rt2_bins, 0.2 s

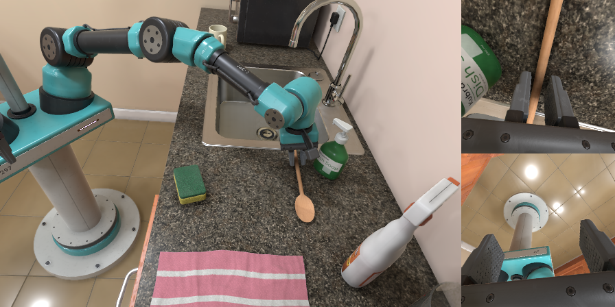R 542 -246 1136, 0 0 -100, 0 -100 0, 94. L 883 312 939, 23 2 -97, -82 -53 -20, 20. Camera 995 -255 1475, -35 61 -71, 82 57 8

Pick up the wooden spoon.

0 128 128 128 128 128 128 0 128 128 124 128 128 128 200
